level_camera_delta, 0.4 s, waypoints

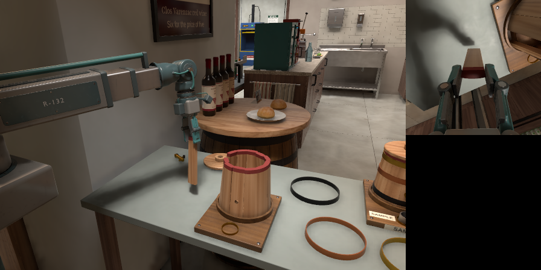R -47 353 893, 9 99 -12, 66 -15 -73, 35. Base. Camera 557, -1 36 93, 100 2 0

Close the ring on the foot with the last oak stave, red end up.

R525488439523584471491 B500500500
